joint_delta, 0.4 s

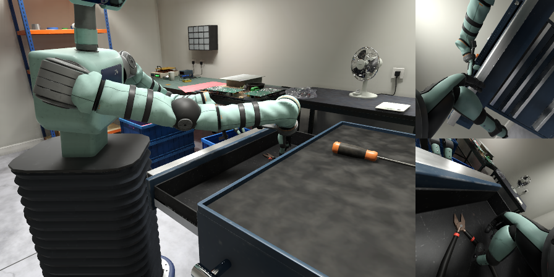R joints 77 -5 36 32 162 89 92, 663 -24 878, 0 0 -100, 44 90 0, 16, tips 15 19 90, 14 59 91, 5 37 58. L joints 31 48 -36 117 48 -46 21, 506 110 888, 40 -21 -89, -58 69 -43, 81, tips 12 12 102, 17 -84 106, 3 -82 105. Torso joints 240. Camera 425 -878 1261, -2 94 -35, 100 1 -3

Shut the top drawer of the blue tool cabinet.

R495499414660516626504499t500500500i499501500m500500504 L506494498494500497501486t500489502i500503500m500502500
